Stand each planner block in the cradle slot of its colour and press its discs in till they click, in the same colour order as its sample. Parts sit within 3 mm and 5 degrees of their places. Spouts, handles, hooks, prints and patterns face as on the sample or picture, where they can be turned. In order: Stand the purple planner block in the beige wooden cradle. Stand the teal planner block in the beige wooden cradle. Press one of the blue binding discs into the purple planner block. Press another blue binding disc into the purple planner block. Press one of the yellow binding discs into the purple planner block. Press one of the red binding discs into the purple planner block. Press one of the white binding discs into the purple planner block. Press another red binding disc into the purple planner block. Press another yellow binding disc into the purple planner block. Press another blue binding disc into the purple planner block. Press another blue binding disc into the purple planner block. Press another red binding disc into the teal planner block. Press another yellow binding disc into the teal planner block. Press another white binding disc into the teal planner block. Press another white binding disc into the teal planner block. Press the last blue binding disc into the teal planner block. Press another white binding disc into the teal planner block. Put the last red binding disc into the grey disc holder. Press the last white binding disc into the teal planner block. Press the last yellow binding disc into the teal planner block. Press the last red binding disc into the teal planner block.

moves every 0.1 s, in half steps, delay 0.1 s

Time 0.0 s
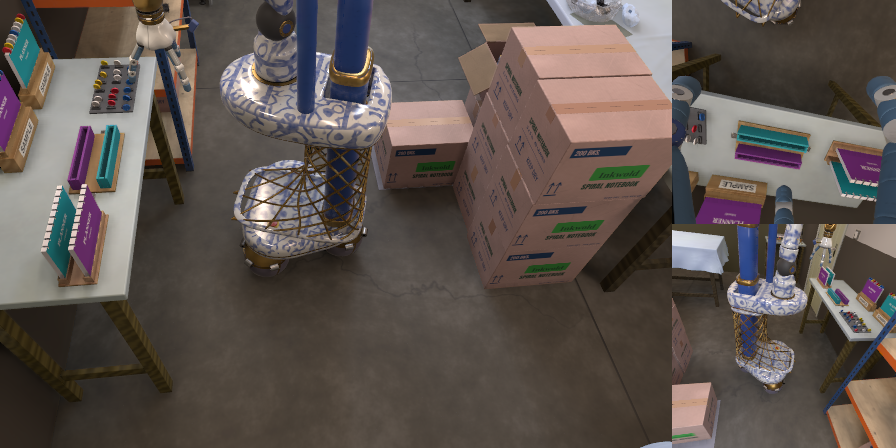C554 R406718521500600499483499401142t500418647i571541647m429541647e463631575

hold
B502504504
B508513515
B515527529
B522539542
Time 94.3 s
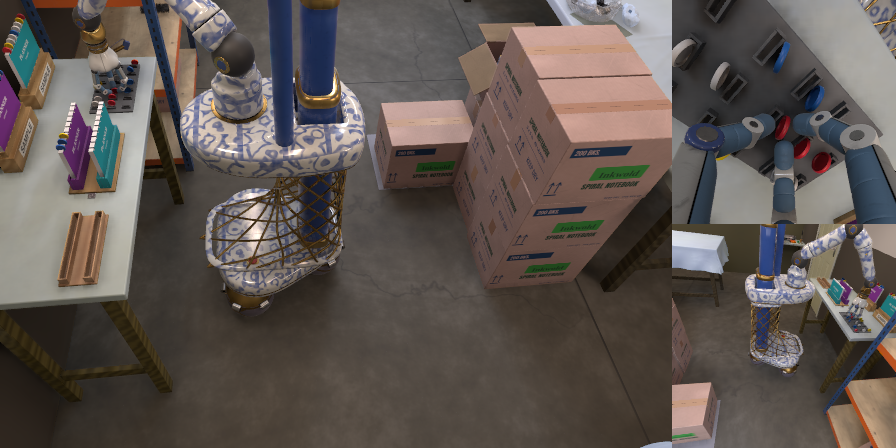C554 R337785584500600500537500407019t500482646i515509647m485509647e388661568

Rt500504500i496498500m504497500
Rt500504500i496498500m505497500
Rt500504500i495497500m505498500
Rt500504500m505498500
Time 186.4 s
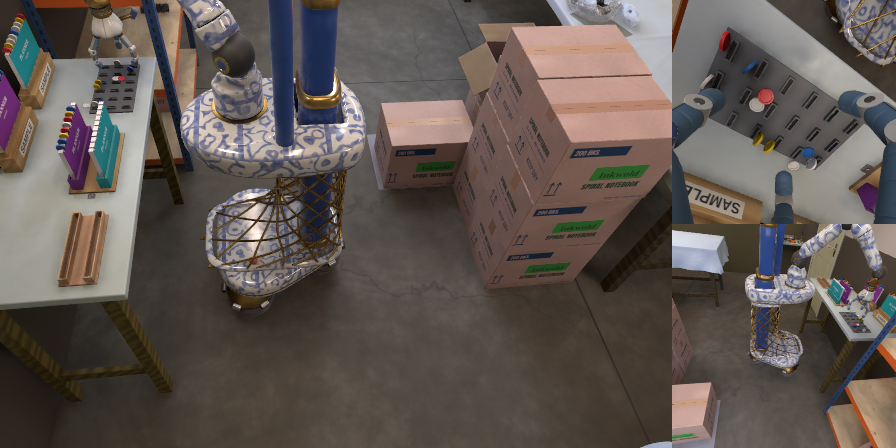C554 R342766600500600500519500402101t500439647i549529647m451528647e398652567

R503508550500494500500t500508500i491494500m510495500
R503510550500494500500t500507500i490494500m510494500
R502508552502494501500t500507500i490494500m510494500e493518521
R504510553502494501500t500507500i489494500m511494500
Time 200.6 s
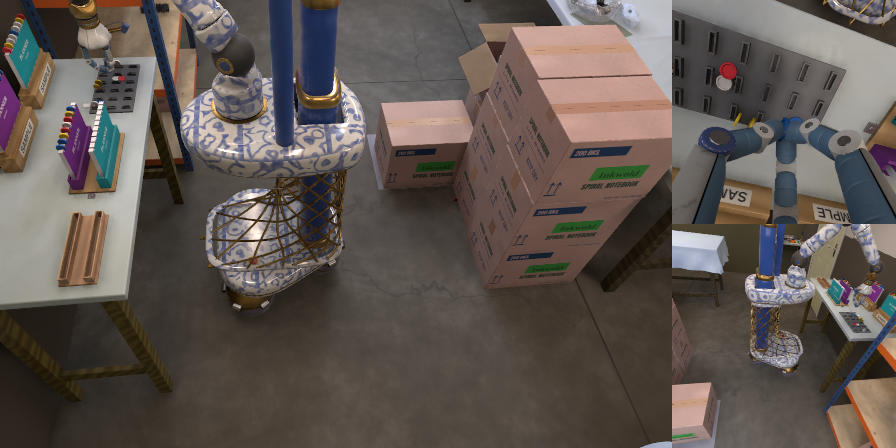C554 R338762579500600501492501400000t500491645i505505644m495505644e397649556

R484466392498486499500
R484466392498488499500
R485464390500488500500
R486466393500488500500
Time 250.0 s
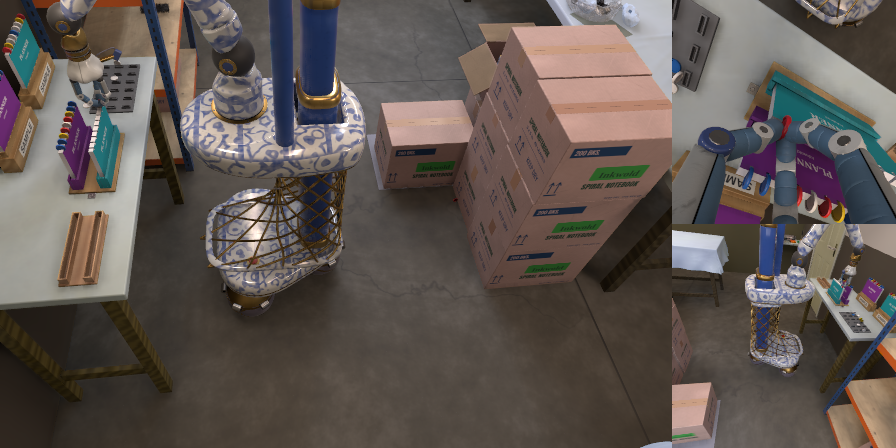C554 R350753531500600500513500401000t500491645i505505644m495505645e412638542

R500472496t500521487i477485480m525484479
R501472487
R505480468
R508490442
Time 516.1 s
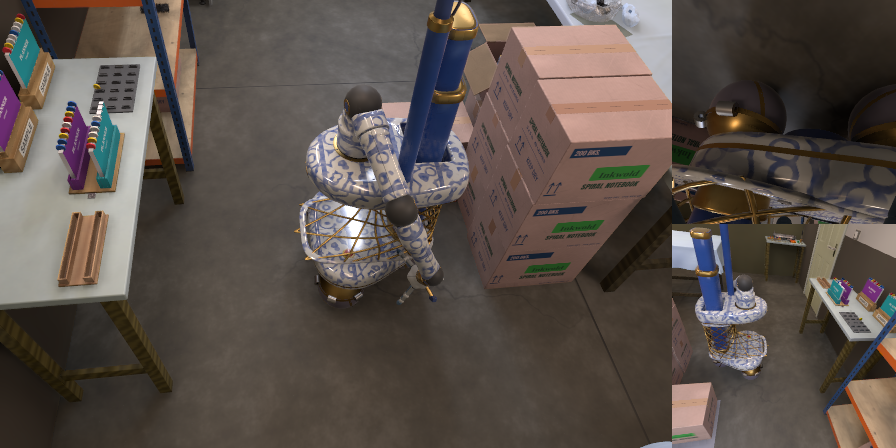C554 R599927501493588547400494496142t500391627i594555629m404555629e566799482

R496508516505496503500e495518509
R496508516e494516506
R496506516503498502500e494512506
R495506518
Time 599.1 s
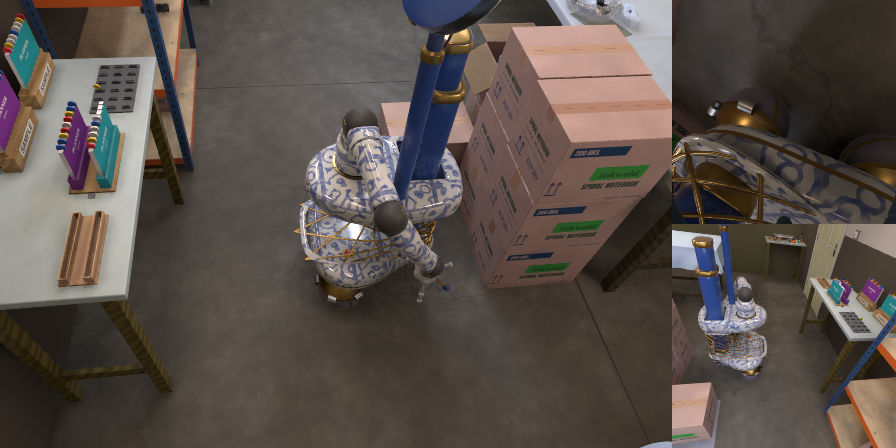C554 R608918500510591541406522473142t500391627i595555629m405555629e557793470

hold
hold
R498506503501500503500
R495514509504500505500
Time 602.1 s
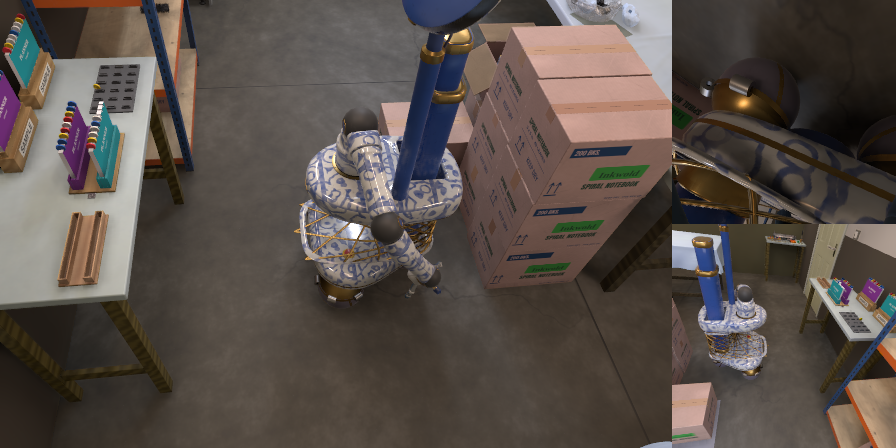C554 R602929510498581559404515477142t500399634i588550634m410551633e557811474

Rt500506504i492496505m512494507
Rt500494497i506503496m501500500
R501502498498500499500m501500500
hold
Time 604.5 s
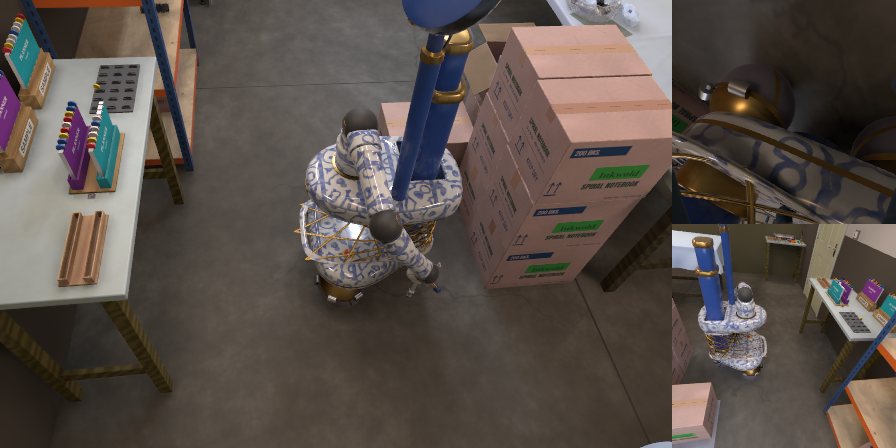C554 R601927508501584554404516477142t500405637i580546639m414550635e555806472

Rt500504502i495497503m512493508
Ri497498502m512493508
Rt500495499i508505497m503499503
Rt500493497i510506495m502500502
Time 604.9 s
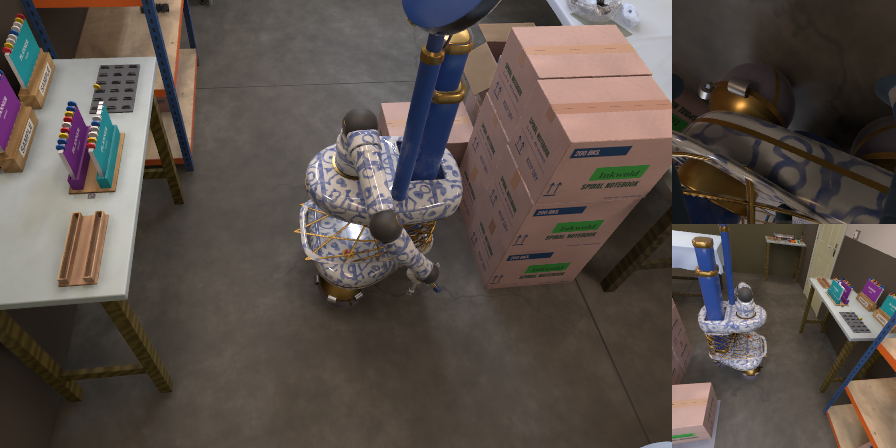C554 R601927508501584554404516477142t500410640i574543642m414549636e555806472

Ri509505495
Rm504498502
Rm505498503
Rm505497503
Rm506497504
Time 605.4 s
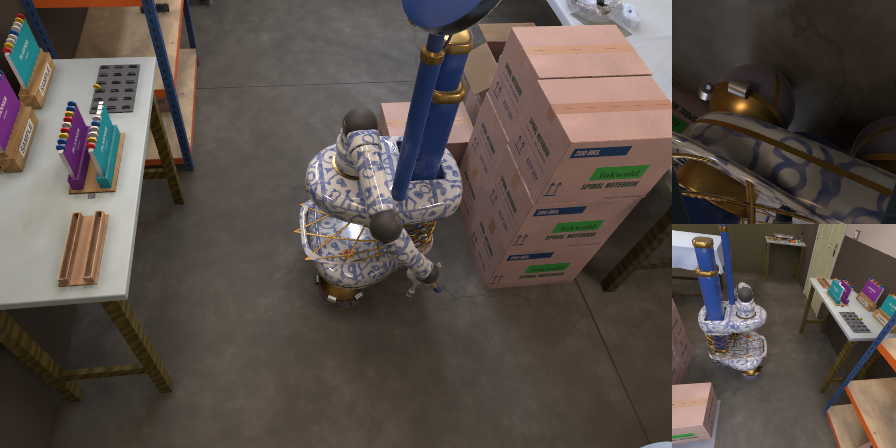C554 R601927508501584554404516477142t500403637i584549637m413550635e555806472

hold
R499498497495500497500
R500500500500500500500m507497505
Rm507497505
Rm507497504
hold
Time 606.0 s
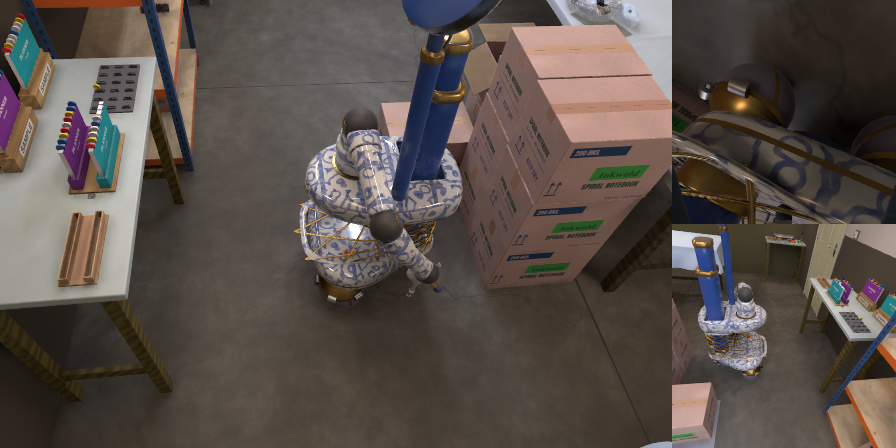C554 R601927508501584554404516477142t500403637i584549637m414549636e555806472

hold
Rm507498504
hold
hold
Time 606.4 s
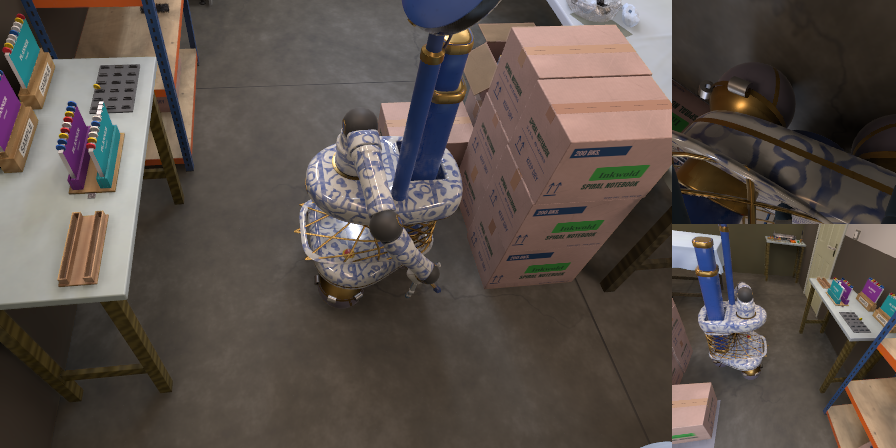C554 R601927508500584554404515477142t500403637i584549637m415548636e555806472

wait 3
Rm507499504
hold
hold
Rt500501501i497499502m504499503
Rt500505502i493496504m507496504
Rt500501501i499499501m502499502
hold
Rm503499502
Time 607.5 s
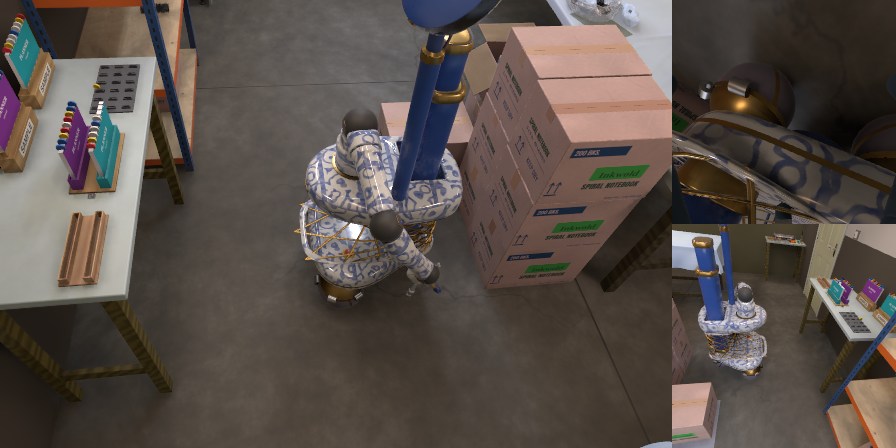C554 R601927508500584554404515477142t500405638i581547639m414548636e555806472

Ri501501499m504499502
Rm505499502
Rm506499503
hold
Rm506499504
Rm507499504
R500500500498500496500m507498504
R498496496494500494500
R496494495491500492500m508498504
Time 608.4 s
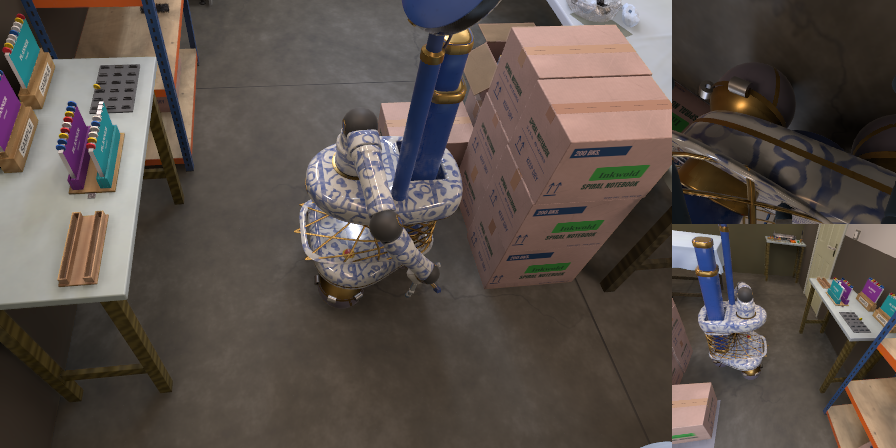C554 R601926508501584554404516477142t500404638i583548638m415549637e555806472

R495494493491500492500
R495494493491500492500m508499504
R495494493488500493500m508500504
R494494494490500494500m508500504
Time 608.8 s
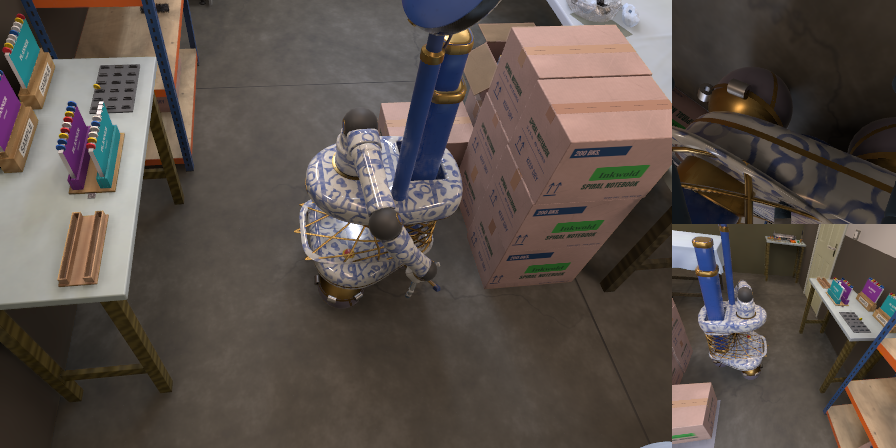C554 R600925507504587549405518476142t500404638i583548638m416547637e554802471

R500500500500500500500
Rm508500504
hold
hold
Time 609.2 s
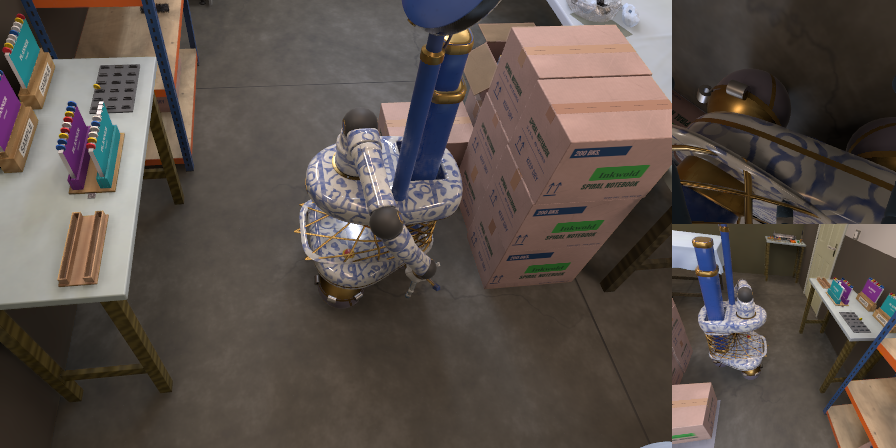C554 R600924506504587548404518476142t500404638i583548638m418549638e555800470

hold
Rm506498503
Rt500503502i499499501m505497504
Rt500504502i496498502m505496503
Rt500511505i487493507m513492507
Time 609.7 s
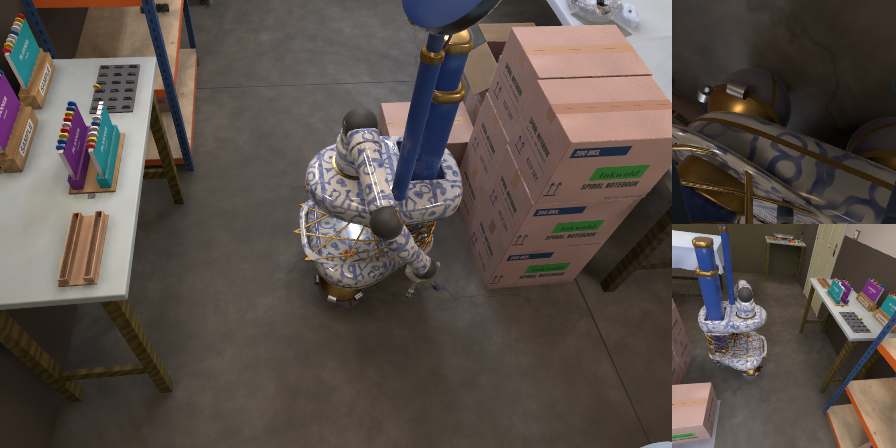C554 R600924506504587548404518476142t500404638i583548638m418549638e555800470

Rt500517507i479488510m522487510
Ri481489508
Rt500494498i507504497m502501501
Rt500486495i516509493m498505499
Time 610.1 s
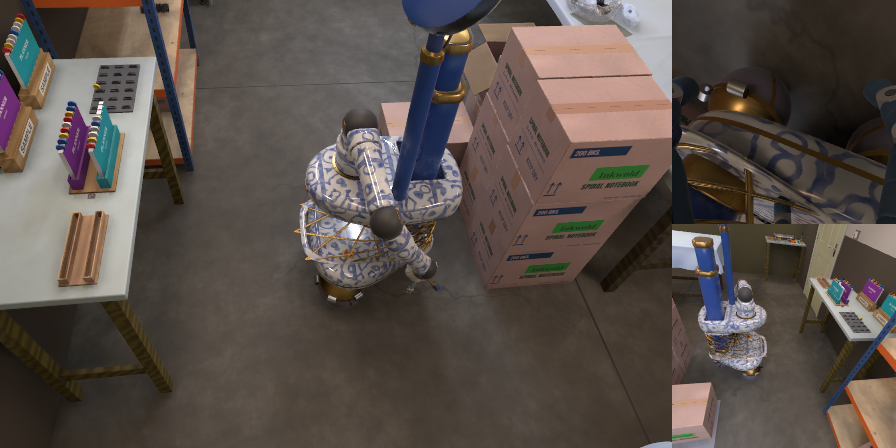C554 R600924506504587549404517476142t500420645i565538647m421543641e555800470

Rm497506498
Rt500495497m499505499
hold
Rm503501501
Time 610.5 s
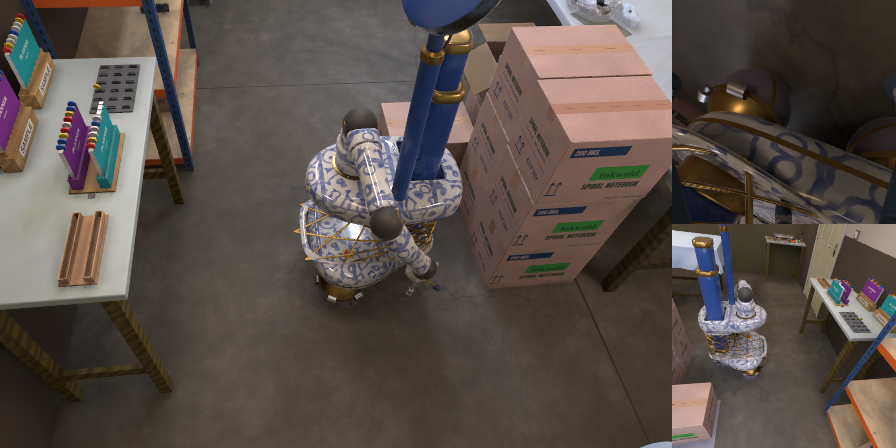C554 R600924506504587548404518476142t500407640i580546641m416548638e555800470

Rm504500502
Rm505499502
Rt500499500i501501499
Rt500494495i506503494m500502497
Rt500493494i506504494m499503496
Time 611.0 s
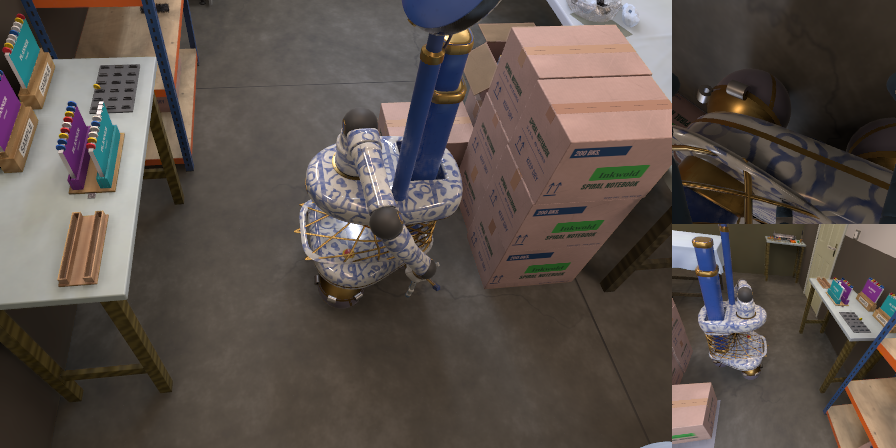C554 R600924506505588548404518476142t500406640i581547640m416549638e555800470

Rt500495496m498503497
Rm498502497
Rm497501498
Ri501500500m497500499
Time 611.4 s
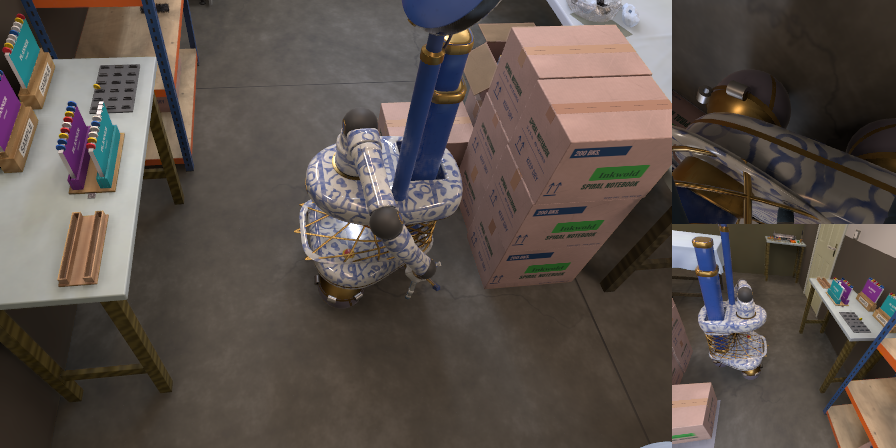C554 R600924506505588548405518476142t500400634i586550635m415551635e555800470

Rm496500498
Rm498500499
hold
hold
Rt500505504i496498503m504497504
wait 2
Rt500502501i497498502m503498502
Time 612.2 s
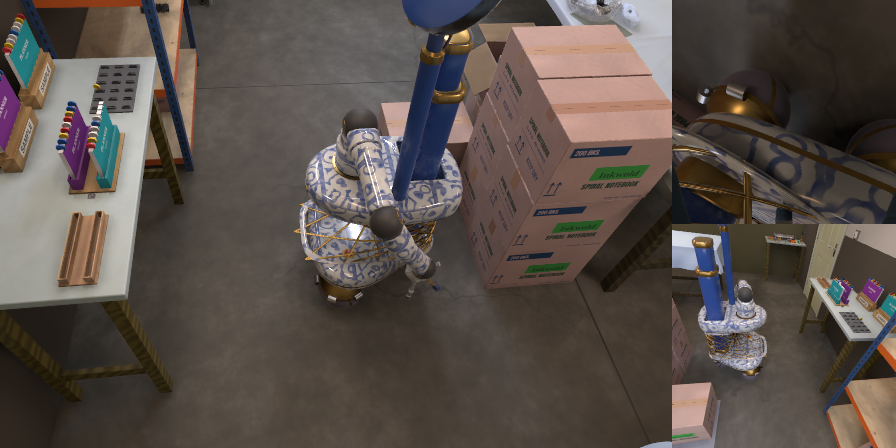C554 R600924506505588548405518476142t500403637i585549636m415549636e555800470

Rm503499502
Ri499499501m503499502
hold
Rm504498503
hold
Rm505498503
hold
Rm505498503
Rm505498503
Rt500498499i501501499m504499502
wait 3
Rm504498502
hold
hold
R498498499498500499500
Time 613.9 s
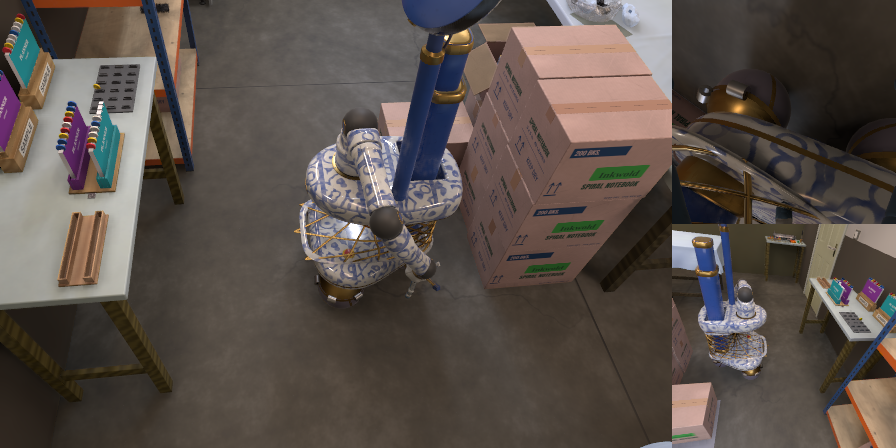C554 R600924506505588548405518476142t500403638i583548637m416548637e555800470

R495498497497500498500
R493498496497500498500
R496498495495500497500
R496498495m503500502
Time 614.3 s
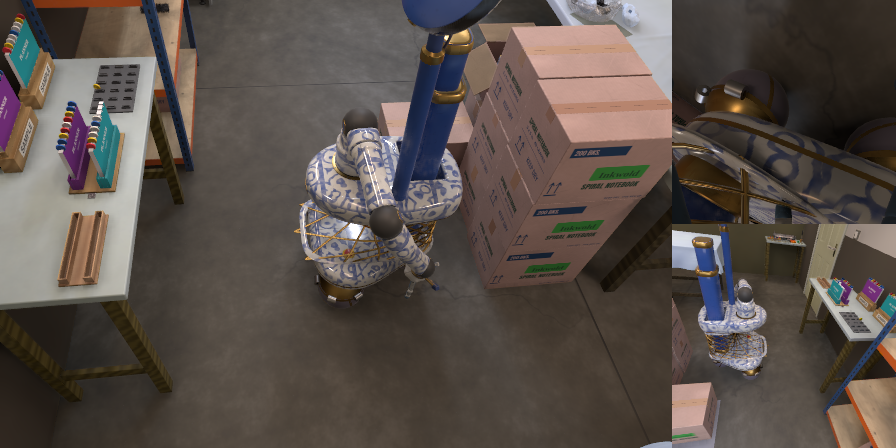C554 R599924506505588547405518476142t500403638i583548637m417547638e554799470

R493498496497500498500
R493498496
R495498497m503501501
R495500497498500499500
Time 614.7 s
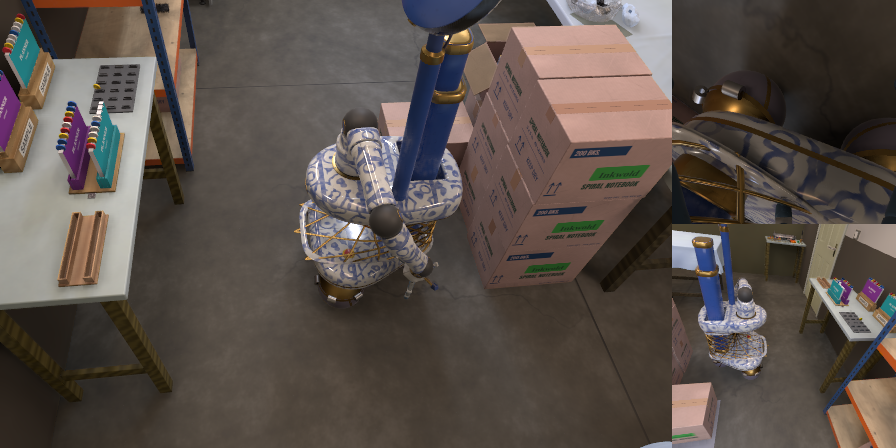C554 R598923505506589545405519476142t500403638i583548637m417547638e554797470

R492500498
R492500498498500496500
R495500497
R495500497m502500501
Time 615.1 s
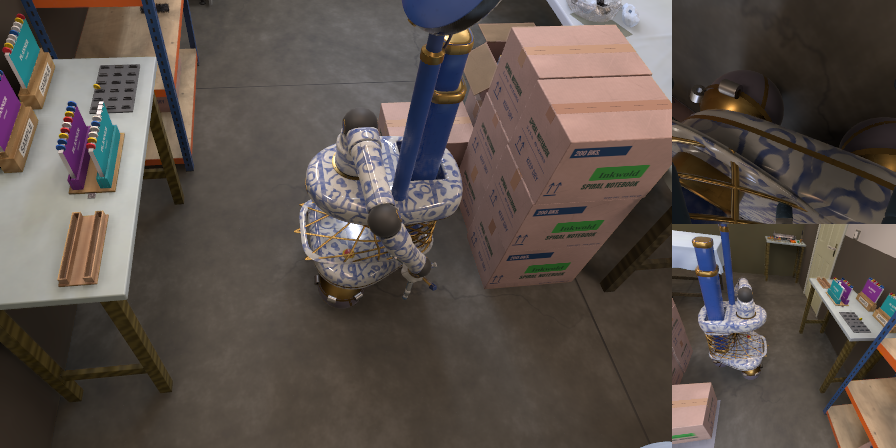C554 R597923504507589544405519476142t500403638i583548637m417548637e553796469

R495498497
R493498496m502500501
R493500496497500498500
R495500497
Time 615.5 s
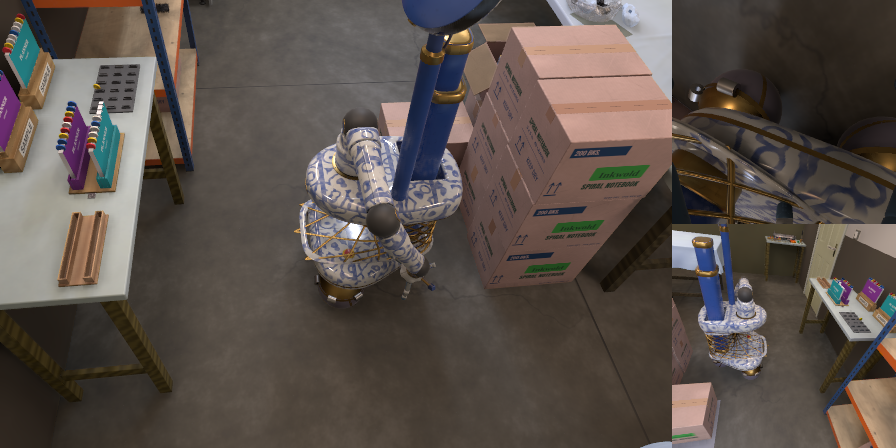C554 R595923504507590544405520476142t500403638i583548637m417548637e552796469

R495500497m501500501
R493500496
R493500496
R494500499
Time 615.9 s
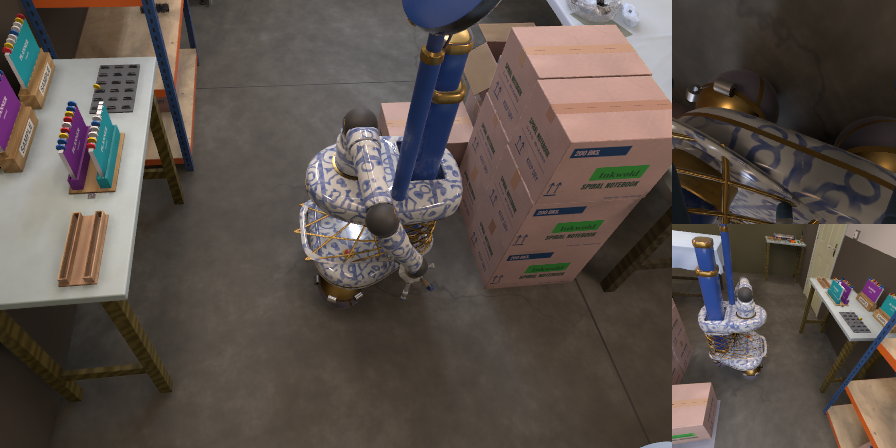C554 R594923503508590543405520476142t500403638i583548637m416549637e551795469

R494500499
hold
hold
hold
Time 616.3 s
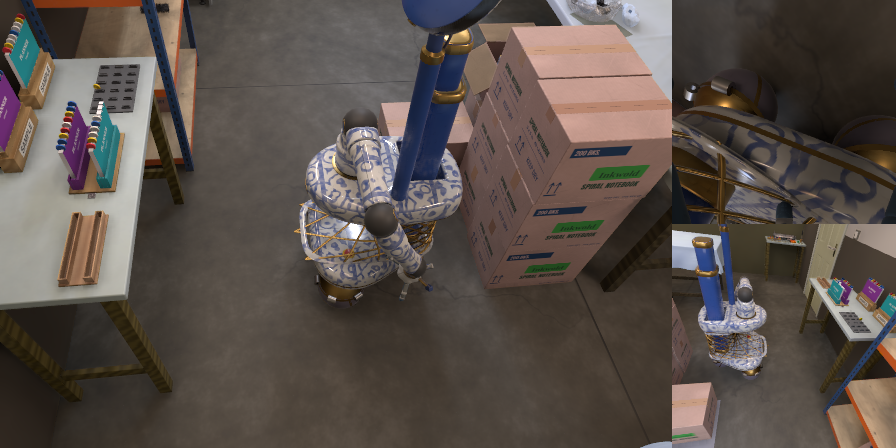C554 R593923502508590543405520476142t500403638i583548637m416549637e550794469

hold
hold
hold
Rm502499501
